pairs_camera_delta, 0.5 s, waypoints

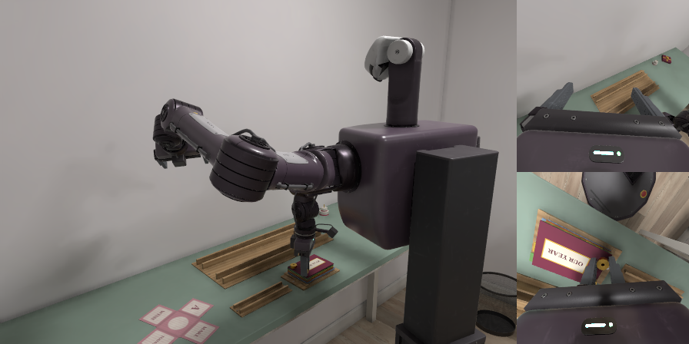R 151 316 1167, 3 97 25, -32 25 -92, 22. L -213 -30 1056, 0 33 94, 99 -12 4, 110. Base. Camera 648, -3 -97 -25

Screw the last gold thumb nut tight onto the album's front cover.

R: position x=+0 y=+1 z=+1 rotation rx=-1.1 ry=-30.2 rz=-7.9 grip=+15 | L: position x=+0 y=+0 z=+0 | base forward=+0 left=+0 turn_left=+0.0
